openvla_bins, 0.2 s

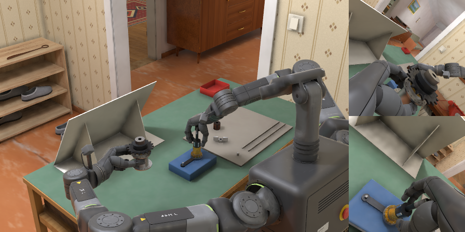R 85 95 1633, 0 87 49, -77 -31 55, 35, tips 15 22 125, 24 72 126, 6 72 126, -10 42 59, -22 40 54. L -109 127 1342, 95 0 30, 26 47 -84, 33, tips 14 -23 124, 23 -71 125, 5 -71 125, -10 -43 56, -22 -42 51. Base. Camera 991, 0 -87 -49

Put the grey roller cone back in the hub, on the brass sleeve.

128 128 128 128 128 128 97 128 128 128 128 128 128 128 129 128 128 126 131 128 128 130 128 128 128 128 128 128 50 128 128 128 128 128 128 128 128 128 128 128 128 128 128 128 128 128 128
